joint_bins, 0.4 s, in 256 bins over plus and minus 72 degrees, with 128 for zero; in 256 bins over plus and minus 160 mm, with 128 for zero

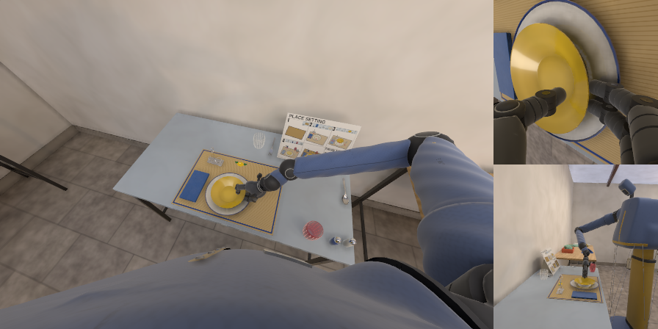R joints 66 36 -112 119 -27 -30 -109, 511 56 59, 12 53 -84, -18 -82 -54, 28, tips 0 -25 176, 15 26 178, -15 25 178. Torso joints 869. Base. Head 4 55. Camera 128 0 913, 57 5 -82, 7 -100 0

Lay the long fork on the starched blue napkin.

128 129 128 129 128 128 127 45 128 128 128 128 127 128 128 127 128 128 128 128 128 128 128
